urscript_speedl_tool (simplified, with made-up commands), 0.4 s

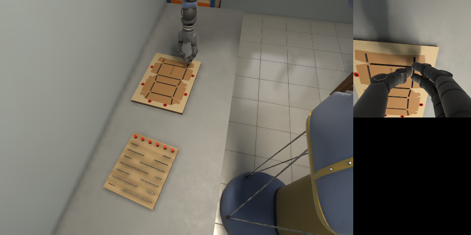R 27 823 884, -4 99 -12, 95 0 -30, 0, tips 0 -11 177, 15 9 177, -15 9 177. Base. Camera 904, -3 86 50, 100 4 0

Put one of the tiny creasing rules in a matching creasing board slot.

speedl(in_tool([0.024, 0.020, 0.034, 0.02, 0.00, 0.03]), a=5)
rq_move(255)
set_thumb([0.000, 0.000, 0.000])
set_index([0.000, 0.000, 0.000])
set_middle([0.000, 0.000, 0.000])
set_base([0.000, 0.000, 0.000])
